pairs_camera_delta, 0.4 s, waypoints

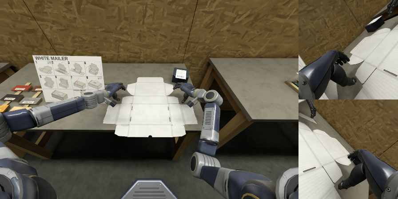R 197 -33 744, -22 31 92, -45 -87 18, 91, tips 15 -8 124, 21 98 126, 4 97 126, -13 97 122, -28 97 106. L -188 -37 747, 20 28 94, -38 91 -19, 61, tips 16 -9 125, 21 -84 126, 4 -86 125, -12 -84 122, -27 -86 109. Base. Head 0 48. Camera 590, 0 -67 -74

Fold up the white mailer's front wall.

R: position x=-30 y=+4 z=-29 rotation rx=-3.8 ry=-4.1 rz=-12.4 grip=+5 thumb thumb_x=+0 thumb_y=-4 thumb_z=-1 index index_x=+0 index_y=+8 index_z=-1 middle middle_x=+0 middle_y=+10 middle_z=+0 ring ring_x=+0 ring_y=+10 ring_z=+0 little little_x=+0 little_y=+6 little_z=-3 | L: position x=+23 y=+32 z=-69 rotation rx=+0.1 ry=+0.1 rz=-0.1 grip=-10 thumb thumb_x=-1 thumb_y=-8 thumb_z=-1 index index_x=+0 index_y=+7 index_z=-1 middle middle_x=+0 middle_y=+4 middle_z=+0 ring ring_x=+0 ring_y=+3 ring_z=+0 little little_x=+0 little_y=+4 little_z=+0 | base forward=+0 left=+0 turn_left=+0.0
